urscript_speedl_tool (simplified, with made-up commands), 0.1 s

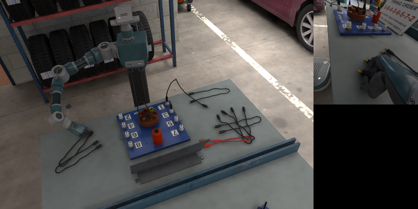R -585 1309 1188, 15 94 32, 91 0 -41, 2, tips 18 36 105, 20 61 106, 6 44 69, -10 40 64, -21 39 58. Base. Camera 1283, -6 68 73, 100 9 0

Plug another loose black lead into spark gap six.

speedl(in_tool([0.023, -0.002, -0.053, 0.00, 0.00, 0.00]), a=5)
rq_move(255)
set_thumb([0.000, 0.000, 0.000])
set_index([0.000, 0.000, 0.000])
set_middle([0.000, 0.000, 0.000])
set_ring([0.000, -0.001, -0.009])
set_little([0.000, 0.000, 0.000])
set_base([0.000, 0.000, 0.00])
